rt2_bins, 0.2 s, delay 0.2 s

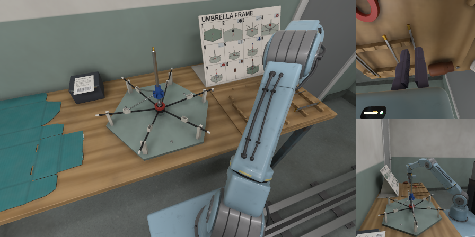R 449 -474 805, 0 0 -100, 100 5 0, 10. Base. Camera 14 159 1267, 63 -22 -75, -33 -95 0

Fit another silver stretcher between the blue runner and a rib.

0 128 122 114 128 128 128 220 128 128 128
